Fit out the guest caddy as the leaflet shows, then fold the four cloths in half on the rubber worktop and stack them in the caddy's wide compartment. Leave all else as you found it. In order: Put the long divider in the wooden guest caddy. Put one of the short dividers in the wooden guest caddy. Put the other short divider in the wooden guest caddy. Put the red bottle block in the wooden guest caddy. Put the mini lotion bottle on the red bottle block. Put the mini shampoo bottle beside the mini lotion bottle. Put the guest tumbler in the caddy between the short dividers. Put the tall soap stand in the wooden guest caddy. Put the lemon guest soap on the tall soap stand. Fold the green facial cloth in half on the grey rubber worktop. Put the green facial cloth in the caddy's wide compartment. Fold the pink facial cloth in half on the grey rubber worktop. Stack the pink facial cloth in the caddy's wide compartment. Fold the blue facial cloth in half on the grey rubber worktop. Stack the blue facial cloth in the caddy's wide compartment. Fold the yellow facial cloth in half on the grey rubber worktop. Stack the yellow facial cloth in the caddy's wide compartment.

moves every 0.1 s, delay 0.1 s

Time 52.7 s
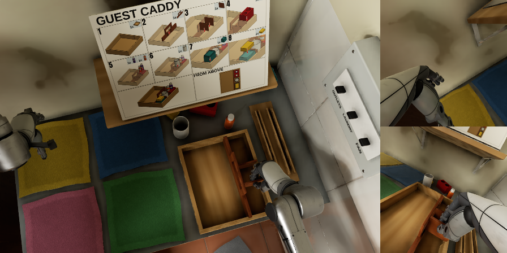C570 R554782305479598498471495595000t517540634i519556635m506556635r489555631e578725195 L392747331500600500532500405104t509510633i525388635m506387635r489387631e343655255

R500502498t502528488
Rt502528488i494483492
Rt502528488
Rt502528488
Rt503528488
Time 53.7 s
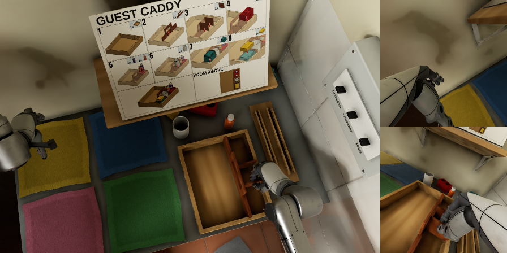C570 R554784305479598498471495596000t517540634i520556635m506556635r488555631e577726195 L392747331500600500532500405104t509510633i525388635m506387635r489387631e343655255

R499509499t502527488
R499508499t502527488i497483492
R499508498t502528488i496483492
R499508498t502528488
R500506499t501527488
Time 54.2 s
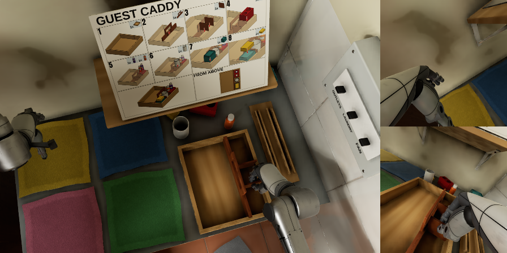C570 R554790305479598498471495595000t517540634i520556635m506556635r488555631e576728195 L392747331500600500532500405104t509510633i525388635m506387635r489387631e343655255

R500503499t501528488
Rt501528488
Rt502528488
Rt502528488
Rt502528488
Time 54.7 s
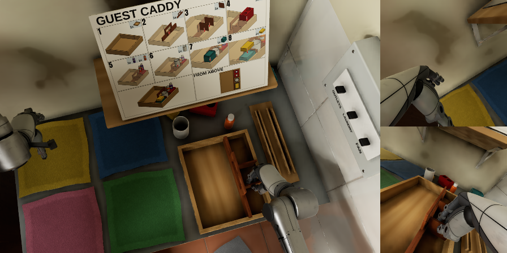C570 R554792305479598498471495596000t517539634i528556636m506556635r488555631e576730196 L392747331500600500532500405104t509510633i525388635m506387635r489387631e343655255

Rt501516494i495491496m500497498r500497499
Rt500502500i499499500m500499500r500499500
Rt500499500i501500500m500501500r500501500
Ri501501500
Rt500500499i501501499m500501499r500501500
Rm500502500r500502500
Rt499497499i501505499m500505500r500505500
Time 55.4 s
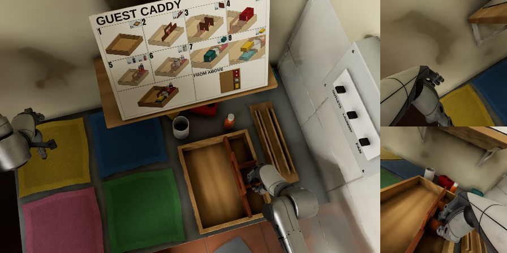C570 R554792305479598498471495596004t516537634i528558636m506557634r488557631e576730196 L392747331500600500532500405104t509510633i525388635m506387635r489387631e343655255

R499499499t499493500i499513500m500509501r500507499
Rt499492501i499513500m500510501r500508499
Rt499495501i497508501r500509500
Rt500499500i497502500m501504500r500507501
Rt500502500i498499500
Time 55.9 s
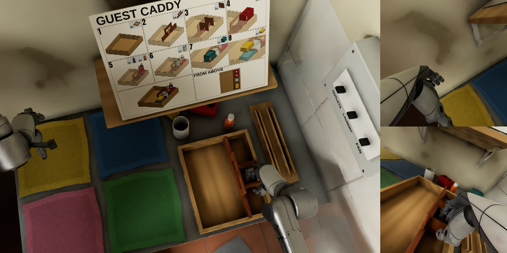C570 R554792305479598498471495596024t515529634i527571636m506569636r488567631e576730196 L392747331500600500532500405104t509510633i525388635m506387635r489387631e343655255

hold
hold
R500494498t500499500i500501500m500502500r500502500
R500489499
R500484499t499496500i500504500m500504500r500504500
R500480499t500499500i500502500m500501500r500501500
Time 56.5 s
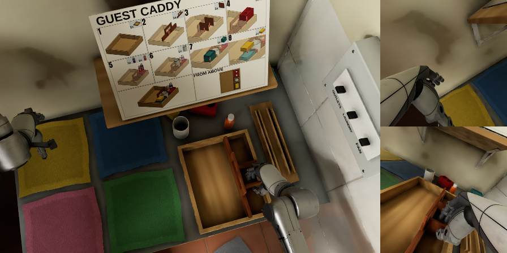C570 R554789305479598498471495596024t515530634i525571635m507571635r488572631e577728195 L392747331500600500532500405104t509510633i525388635m506387635r489387631e343655255

R499478500500502501500t499496500i500504500m500504500r500504500e504488501
R499478502501503501500t500499500i500501500m500501500r500501500
R499479503501503501500t499496500i500504500m500504500r500504500
R499480505501503501500t500499500i500501500m500501500r500501500
R499483505501503501500t499496500i500504500m500504500r500504500
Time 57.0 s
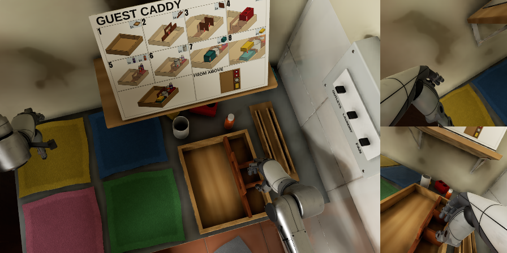C570 R554778307477597500475494597032t515526634i525575635m507575635r488576631e578723195 L392747331500600500532500405104t509510633i525388635m506387635r489387631e343655255

R499488504t499494500i500506500m500506500r500506500
R499493502500501500500t499492500i500508500m500508500r500508500
hold
hold
R499499498
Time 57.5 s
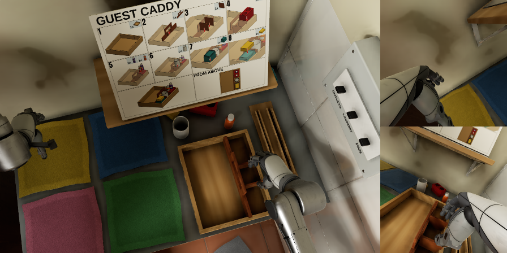C570 R554774309477597501478494597048t513519634i525583635m507583635r488584632e578722196 L392747331500600500532500405104t509510633i525388635m506387635r489387631e343655255

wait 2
R499499499
R498499503500502500500
R496500510499504499500e501497513
R493501517498506499500e502492520
R490501523499509498500e502489526
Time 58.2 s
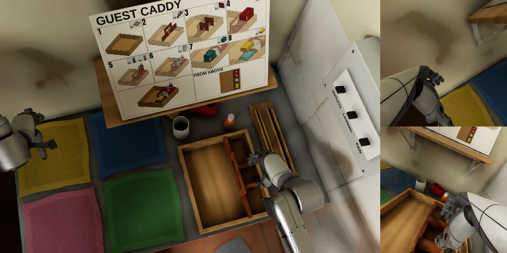C570 R553774311477597501480494598050t513518634i525584635m507584635r488584631e579721198 L392747331500600500532500405104t509510633i525388635m506387635r489387631e343655255

R488499528500511497500e502486530
R485496531501511498500e501484534
R483493533503511498500e499482536
R482490533506511498500e498477536
R481487531507510499500e497473534
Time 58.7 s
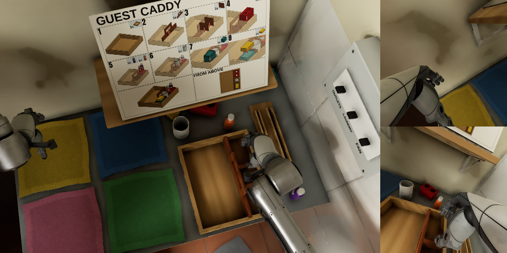C570 R546773330482598506501494600050t513518634i525584635m507584635r488584631e579710218 L392747331500600500532500405104t509510633i525388635m506387635r489387631e343654255

R481485526507508500500e496476529
R482484521507506501500e495476526
R484486516507504502500e494476522
R486487511506503502500e495476518
R489490506504502502500e495483514
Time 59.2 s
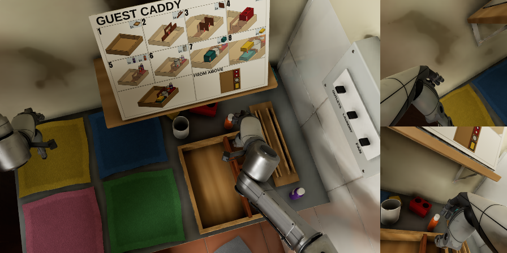C570 R537767344482596520514482597050t513518634i525584635m507584635r488584631e577695231 L392747331500600500532500405104t509510633i525388635m506387635r489387631e343654255

R493493503503501502500e496488510
R496495500e498494505
Re499498503
hold
hold
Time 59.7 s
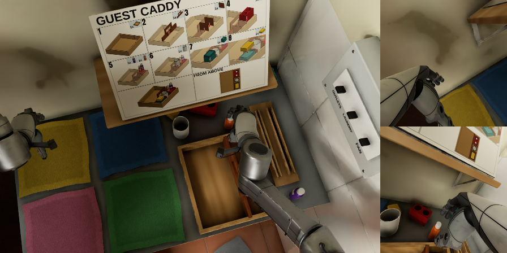C570 R534764346481595523515479597050t513518634i525584635m507584635r488584631e576691234 L392747331500600500532500405104t509510633i525388635m506387635r489387631e343654255

R500499498
hold
R497501499t500499500
R492504501501501500500t500500499
R487508504502501500500t500498500i499502500m500502500r500502500
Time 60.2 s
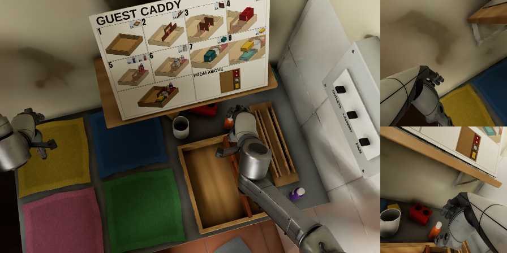C570 R533765346481595524516479596050t513518634i525584635m507584635r488584631e576694234 L392747331500600500532500405104t509510633i525388635m506387635r489387631e343654255

R484512507503501499500t500499500i499501500m500501500r500501500
R482514508503501499500t499497500i500503500m500503500r500504500
R481514509503501499500t500499500i500501500m500501500r500501500
R482513509503501499500t499496500i500504500m500504500r500504500
R483512510504501500500t500499500i500501500m500501500r501500500
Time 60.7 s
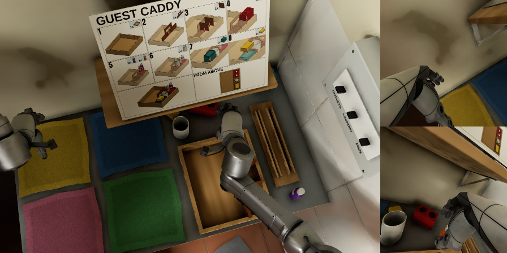C570 R524773351483594529517474595055t513515634i525586635m507586635r488587631e574709238 L392747331500600500532500405104t509510633i525388635m506387635r489387631e343654255

R485512511504502500500t499496500i500504500m500504500r501504500
R486512511503502499500t500499500i500501500m500501500r500501500
R487512512503501499500t499496500i500504500m500504500r500504500
R488512513503501500500t500499500i500501500m500501500r500501500
R489511514503501500500t499496500i500504500m500504500r500504500e485523512
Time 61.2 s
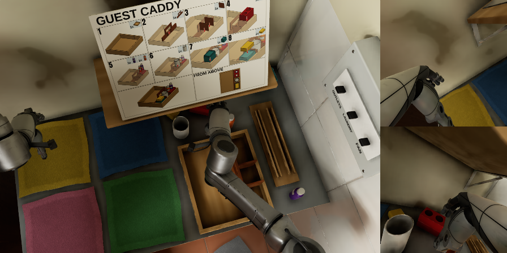C570 R516781360484593535520469593063t512511634i525591635m507591635r489591631e566730244 L392747331500600500532500405104t509510633i525388635m506387635r489387631e343654255

R491511515503501500500t500499500i500501500m500501500r500501500e485520513
R492510516t499496500i500504500m500504500r500504500
R492509517500500500500t500499500i500501500m500501500r500501500
R492510517499500500500t499496500i500503500m500503500r500503500
R492509518t500499500i500501500m500501500r500501500
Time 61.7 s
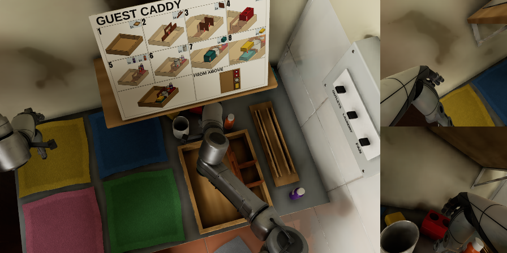C570 R512787370485592536520467592070t512508634i525594635m507594635r489594632e559738251 L392747331500600500532500405104t509510633i525388635m506387635r489387631e343654254

R492509518499500500500t499497500i500503500m500503500r500503500
R493508518t500499500i500502500m500501500r500502500
R494507515t500498500i500503500m500502500r500503500
R495505511499501500500t500498500
R497501506i500501500r500501500
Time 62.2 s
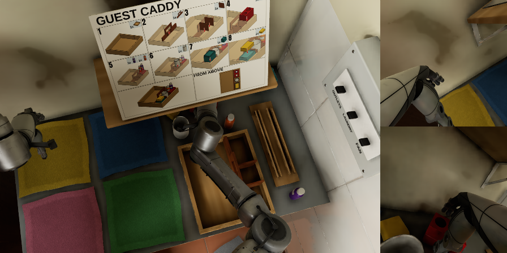C570 R509792379485593534520469593075t511506634i525597635m507596635r489598632e552741258 L392747331500600500532500405104t509510633i525388635m506387635r489387631e343654254

hold
R500498498501500500500
hold
hold
R499499500498500500500
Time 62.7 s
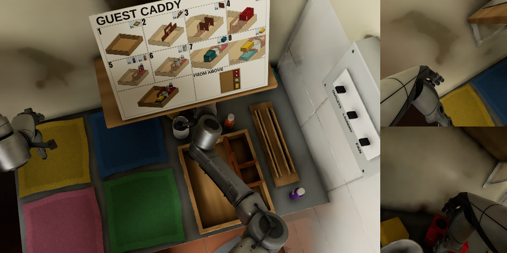C570 R509793380485593534521469593077t511504634i525598635m507597635r489598632e550742259 L392747331500600500532500405104t509510633i525388635m506387635r489387631e343654254

R499500501495500501500t500502500i500498500m500499500r500499500
R500501501492500502500t500507500i500495500m499497500
R500502501490500502500t500501500i500498500m500499500r500498500
R501501502489500502500t500502500i500498500m500499500
R500501502489500502500t500498500i500501500e493480519
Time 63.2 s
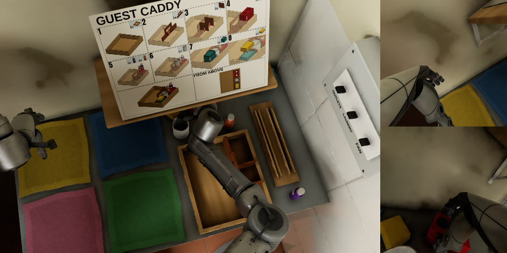C570 R508795381481596520522485596071t511507634i525595635m507595635r489597632e549735266 L392747331500600500532500405104t509510633i525388635m506387635r489387631e343654254

R500500501491500502500i500501500
R500499501494500501500
R500499500497500500500
hold
hold
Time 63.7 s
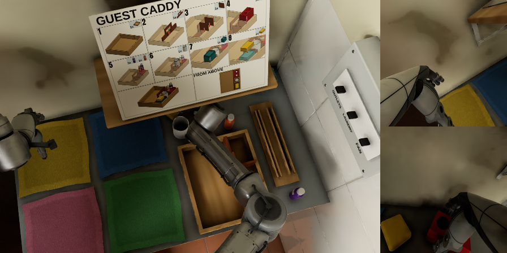C570 R509795381479597510522495597072t511507634i525595635m507595635r489596632e548730270 L392747331500600500532500405104t509510633i525388635m506387635r489387631e343654255

Ri500498500m500498500r500499500
Rt501503500i500495500m500495500r500495500
Rt501507500i500492500m500492500r500492500
Rt502510500i500490500m500490500r500490500
Rt502510500i500495500m500495500r500490500
Rt501503500i500500499m500495500r500495500
Rt500502500i500498500m500499500
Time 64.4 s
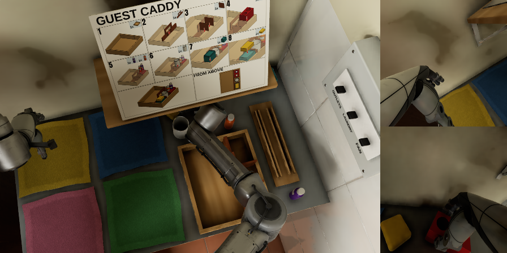C570 R509795381479597510522495597055t513514634i525586636m507586635r489586632e548730270 L392747331500600500532500405104t509510633i525388635m506387635r489387631e343654254

Rt500511498i499492499m500496499
Rt501521497i499488499m500494499r500497499
Rt501523496i499488498m500494498
Rt502524496i499486499m500491499
Rt501524495i499486498
Rt501524496
Rt501524496
Rt501524496m499492498
R500498498t501525496
R500497496t501525496
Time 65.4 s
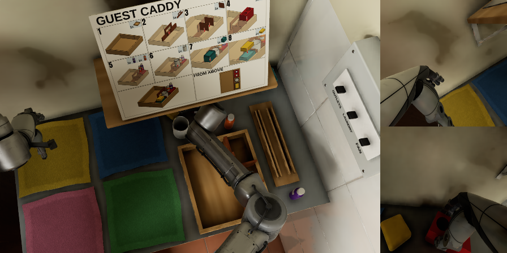C570 R509795381479597510522495597052t513515634i525584635m507584636r489585631e548730270 L392747331500600500532500405104t509510633i525388635m506387635r489387631e343654254

R500495493t501525496
R500492490500501500500t501525495
R500490487500503500500t501525495
R500490486500504500500t501525495
R500491486500504500500t501524496
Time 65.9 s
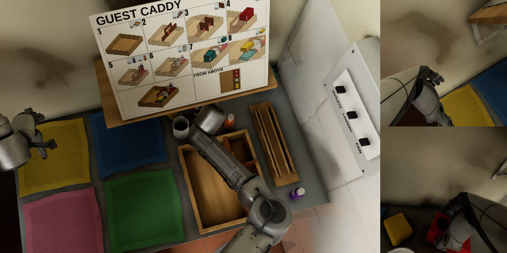C570 R509793378479597511524495597052t513515634i525584635m506584636r489585631e551729267 L392747331500600500532500405104t509510633i525388635m506387635r489387631e343654254

R499492486500504500500t501524496
R499493486499504500500t501524496
R499494488499504500500t501525496
R499495491500503500500t501525496
R499497494t501525496
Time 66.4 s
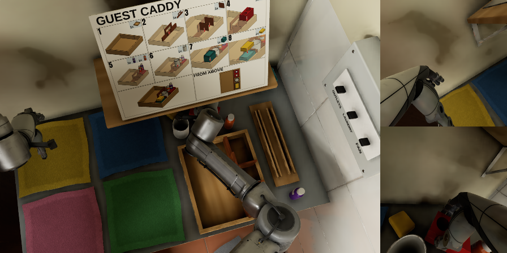C570 R509790371480597512532495595052t513515634i524584635m506584636r489585631e555728263 L392747331500600500532500405104t509510633i525388635m506387635r489387631e343654254

Rt501525495
Rt501525495
Rt500525495
R500497499t500524496
R500494496500501499500t500524496
R501490493500502499500t500524496
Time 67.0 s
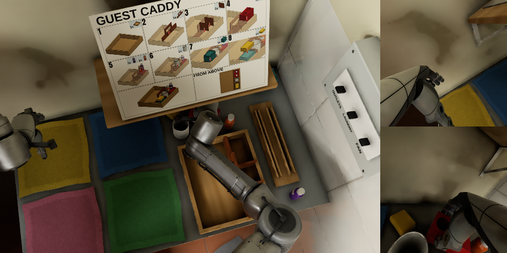C570 R509789370480597512533495594052t513515634i524584635m506584636r489585631e555728263 L392747331500600500532500405104t509510633i525388635m506387635r489387631e343654255

R502485489500503500500t500524496
R503482486500503500500t500525496m500492498
R504482485500503500500t500525496
R504482485500503500500t500525495
R505482484500503500500t500525495i500487498e509485494
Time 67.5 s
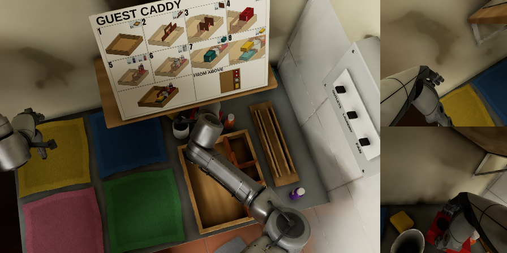C570 R510782365481597514538494592052t513515634i524584635m506584636r489585631e560723259 L392747331500600500532500405104t509510633i525388635m506387635r489387631e343654254

R504482484499503500500t500525495e509483494
R505483484499502500500t500525495e508485494
R506484483500501500500t500524496e508485493
R507484482500501500500t500524496
R507484482500501500500t500524496
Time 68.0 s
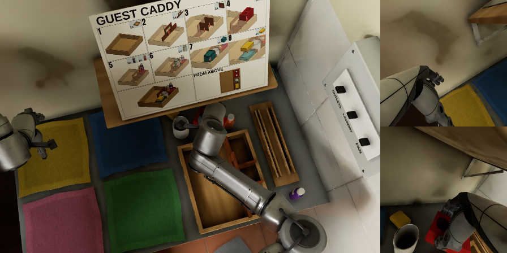C570 R514773356482597514542495591052t513515634i525584635m507584636r489585631e567711253 L392747331500600500532500405104t509510633i525388635m506387635r489387631e343654254

R507486483499501500500t500525496
R508487483499502500500t500525496
R510489482500506499500t500525495
R512490482500509499500t500525495
R515491483500511500500t500525495
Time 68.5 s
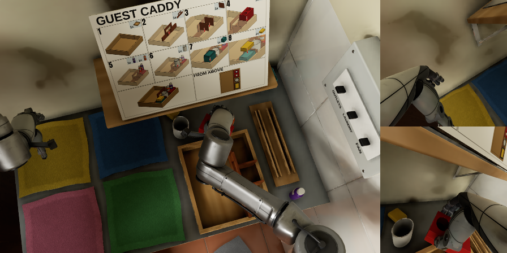C570 R518767348483597515547495588052t513515634i525584635m507584636r489585631e570703248 L392747331500600500532500405104t509510633i525388635m506387635r489387631e343654255

R517492483500512500500t500525496
R518493485499512500500t500524496
R518494488499512500500t499524496
R518496492500512499500t500525496r500498500
R517498496500513499500t500525496e499502502
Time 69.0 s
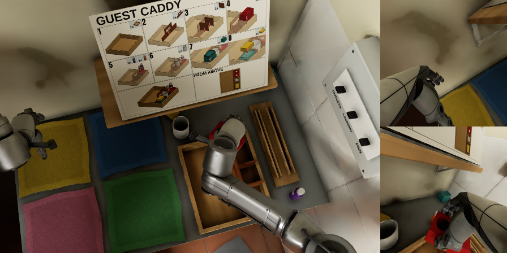C570 R528763340486597518565495576052t513515634i525584635m507584636r489585631e573694243 L392747331500600500532500405104t509510633i525388635m506387635r489387631e343654255

R518499498500515500500t500525495e497505505
R519499500500516500500t499525495
R519500501500515499500t499525496r500497500
R518501500500515499500t499524496
R515501500500516500500t499525496
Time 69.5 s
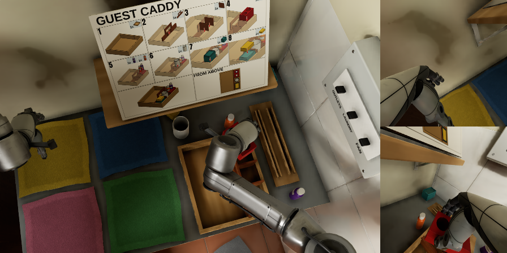C570 R538764340492597522583495555052t513515634i525584635m507584636r489585631e572696244 L392747331500600500532500405104t509510633i525388635m506387635r489387631e343655254

R512502500500515500500t499525495
R507504500499513499500t499525495
R502507500499510499500t499525495
R499513501500507500500t499525496
R499519501500505500500t499525496m500492498
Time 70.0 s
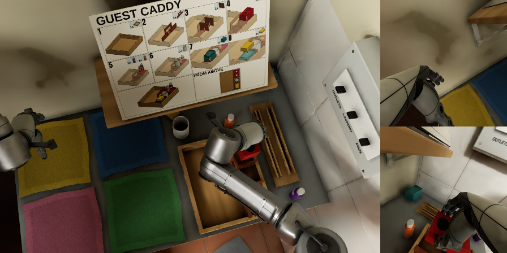C570 R544768341498597522595495530052t513515634i525584635m507584636r489585632e570707248 L392747331500600500532500405104t509510633i525388635m506387635r489387631e343655254

R499518501500503499500t499525496
R499513501501502499500t499525495
R499506500t499525495
Rt499525495
R499498498500500500500t499525496
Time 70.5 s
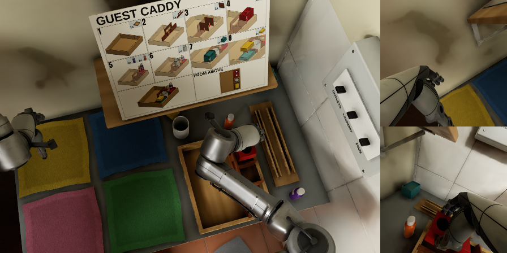C570 R544775342499597523596494526052t513515634i525584635m507584636r489585632e568713250 L392747331500600500532500405104t509510633i525388635m506387635r489387631e343654254

Rt499525496i498487498
Rt499525496
R500501499t499525495
R500504499499500501500t499525495i499487498
R500507498499501501500t499525495e497505503
R501509498499501501500t499525496e497505503
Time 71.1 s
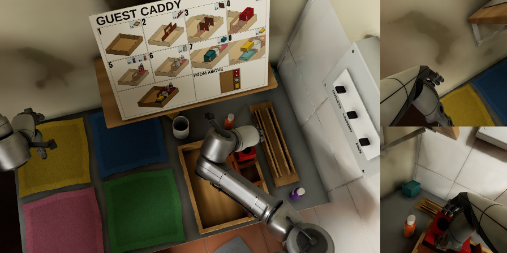C570 R544777342498598522597496526052t513515634i525584635m507584636r489585632e568714250 L392747331500600500532500405104t509510633i525388635m506387635r489387631e343654254

R501511498t499525496
R500511498t499525496
R499510499500500500500t499525495
R499510499t499525495
R499511498t499525495
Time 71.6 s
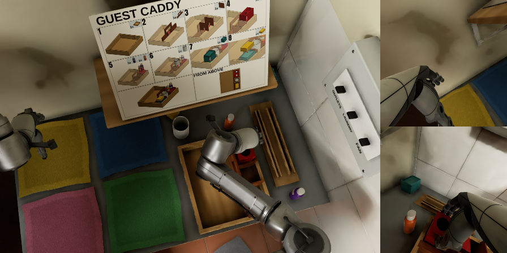C570 R545783342498598521597497525052t513515634i525584635m507584636r489584632e567717250 L392747331500600500532500405104t509510633i525388635m506387635r489387631e343654255

R499511498t499525496
R500511498t499524496
R500511498t499524496
R499508498t499525495
R499505499t499525495
